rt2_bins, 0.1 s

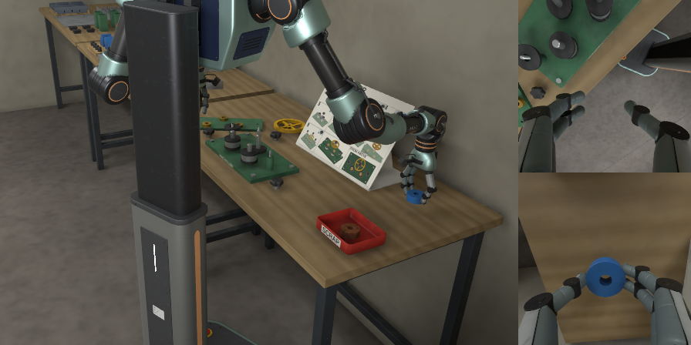R 445 -466 924, 0 0 -100, 45 89 0, 45, tips 0 -31 145, 12 31 147, -12 31 147. L 285 271 1041, 0 0 -100, -95 -33 0, 55, tips 0 37 145, 12 -35 147, -12 -36 147. Base. Camera -967 -944 1687, 71 54 -45, 61 -79 3

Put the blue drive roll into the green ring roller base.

0 113 137 134 129 128 115 194 128 128 128 128 128 128 128 128 128 128 128 128 128 128 128 141 128 128 128 128 128 128 128 128 128 128 128 128
